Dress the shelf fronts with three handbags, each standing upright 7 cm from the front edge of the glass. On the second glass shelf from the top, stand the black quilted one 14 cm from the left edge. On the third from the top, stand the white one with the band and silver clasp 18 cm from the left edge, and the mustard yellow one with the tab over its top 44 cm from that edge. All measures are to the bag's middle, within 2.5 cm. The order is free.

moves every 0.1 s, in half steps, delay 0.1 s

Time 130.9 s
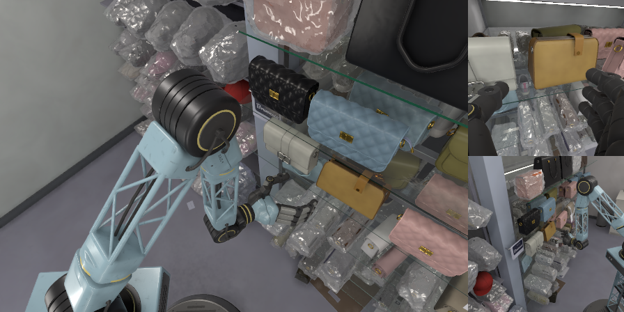C553 R527719368586524545547500412116t500429675i530568678m500569678r470569678e476587337

done
